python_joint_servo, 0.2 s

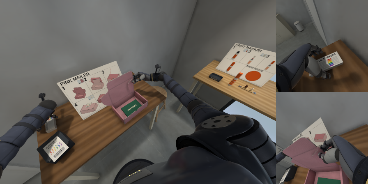R joints 28 42 -18 70 121 -57 0, 607 -257 189, -6 97 -24, 100 6 0, 0, tips 16 43 122, 21 57 124, 5 57 125, -12 59 120, -28 56 109. L joints 59 29 -70 56 26 -88 134, 669 374 38, 31 5 -95, 14 -99 0, 82, tips 15 4 124, 21 -91 126, 4 -96 126, -12 -95 122, -27 -96 106. Torso joints 718. Base. Camera 120 -38 649, 59 -32 -74, -48 -88 0
right.servo_j([0.490, 0.733, -0.322, 1.230, 2.115, -0.991, 0.006])
right.gripper.move(0.000)
right.move_thumb(0.016, 0.043, 0.122)
right.move_index(0.021, 0.057, 0.124)
right.move_middle(0.005, 0.057, 0.125)
right.move_ring(-0.012, 0.059, 0.120)
right.move_little(-0.028, 0.056, 0.109)
left.servo_j([1.028, 0.508, -1.225, 0.977, 0.446, -1.530, 2.346])
left.gripper.move(0.082)
left.move_thumb(0.015, 0.004, 0.124)
left.move_index(0.021, -0.091, 0.126)
left.move_middle(0.004, -0.096, 0.126)
left.move_ring(-0.012, -0.095, 0.122)
left.move_little(-0.027, -0.096, 0.106)
torso.move(0.718)
base.move(0.000, 0.000, 0.000)

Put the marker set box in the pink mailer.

right.servo_j([0.489, 0.734, -0.324, 1.233, 2.113, -0.988, 0.010])
right.move_thumb(0.015, 0.061, 0.114)
right.move_index(0.020, 0.044, 0.119)
right.move_middle(0.005, 0.046, 0.120)
right.move_ring(-0.012, 0.056, 0.119)
right.move_little(-0.028, 0.055, 0.109)
left.servo_j([1.011, 0.486, -1.224, 0.933, 0.436, -1.498, 2.354])
left.gripper.move(0.064)
left.move_thumb(0.015, -0.006, 0.124)
left.move_index(0.021, -0.081, 0.126)
left.move_middle(0.004, -0.084, 0.126)
left.move_ring(-0.012, -0.083, 0.122)
left.move_little(-0.028, -0.087, 0.109)
